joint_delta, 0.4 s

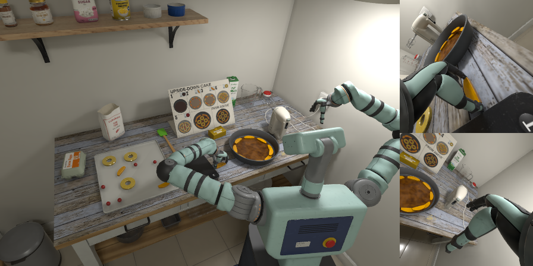R joints 137 81 -76 108 -118 113 -158, 470 -198 342, 0 0 -100, 100 0 0, 81, tips 13 -10 103, 18 89 104, 3 90 105. L joints 78 86 -71 115 118 -49 -9, 491 226 12, 0 0 -100, -48 88 0, 41, tips 12 -2 105, 13 -74 106, 6 -36 61. Torso joints 166. Base. Camera -410 458 964, 78 -9 -62, -9 -100 4

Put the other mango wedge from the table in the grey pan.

R508499500496499507494500 L533511484505518493503483t500491501i500508500m500500496 T497 B500500500
